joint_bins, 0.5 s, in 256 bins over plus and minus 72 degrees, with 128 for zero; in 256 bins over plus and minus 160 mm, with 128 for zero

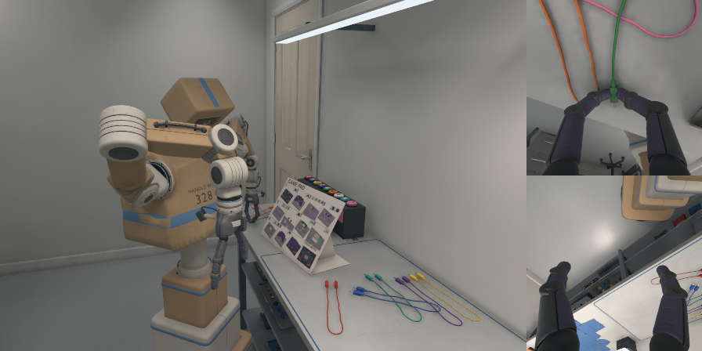R joints 144 42 -130 118 -72 33 68, 338 -319 270, 0 0 -100, 0 100 0, 126, tips 0 -74 146, 0 74 147. L joints 53 125 -123 119 -23 -6 -128, -29 556 14, 0 0 -100, 93 -36 0, 4, tips 0 10 144, 0 -10 145. Torso joints 513. Base. Camera 723 -995 699, -39 89 -25, 91 40 0

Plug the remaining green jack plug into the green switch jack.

128 128 128 128 128 128 128 255 128 128 128 128 128 128 124 132 134 131 125 130 129 0 128 128 129 128 129 129 128 128 128 128
